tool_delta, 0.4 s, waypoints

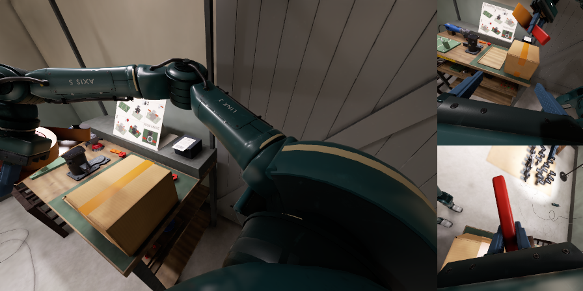R -443 234 187, -40 81 -43, -89 -45 -3, 22. L -591 256 -51, 27 42 87, 95 1 -31, 110. Base. Head -53 35. Camera 608, 0 58 82, 100 0 0

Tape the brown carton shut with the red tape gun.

R416422441518471497478 L501501500500500500500 B500500500 E500500
